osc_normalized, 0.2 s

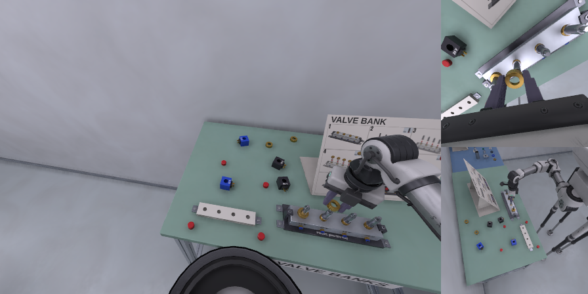R 544 -263 130, 0 1 -100, -38 -93 -1, 31. Base. Camera 248 15 615, 68 13 -72, 19 -98 0

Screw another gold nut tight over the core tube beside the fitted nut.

[-0.013, -0.011, -0.006, -0.005, 0.012, 0.027, 0.63, 0.000, 0.000, 0.000]
